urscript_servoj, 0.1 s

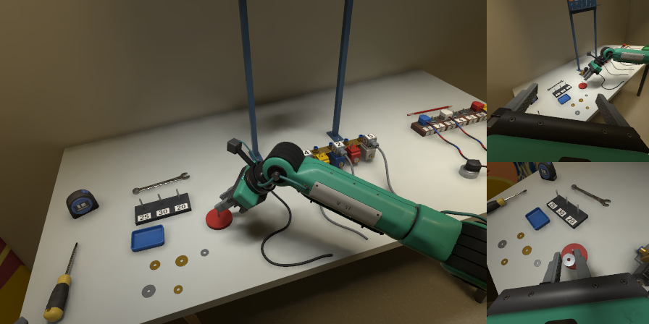R joints 57 2 -47 66 -132 61 -10, 780 104 83, 45 57 -69, 79 -62 0, 24. L joints 15 39 38 118 92 -83 133, 516 446 326, 76 -62 -21, -65 -66 -37, 110. Torso joints 547. Camera 236 199 639, 75 -22 -63, -35 -93 -9
servoj([0.9871, 0.0391, -0.8177, 1.1574, -2.3025, 1.0584, -0.1699]) # right
rq_move(198) # right
servoj([0.2609, 0.6858, 0.6599, 2.0626, 1.6057, -1.4511, 2.3292]) # left
rq_move(0) # left
set_torso([0.547])

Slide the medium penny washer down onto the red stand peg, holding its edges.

servoj([0.9893, 0.0287, -0.8141, 1.1319, -2.3300, 1.0500, -0.1578]) # right
rq_move(212) # right
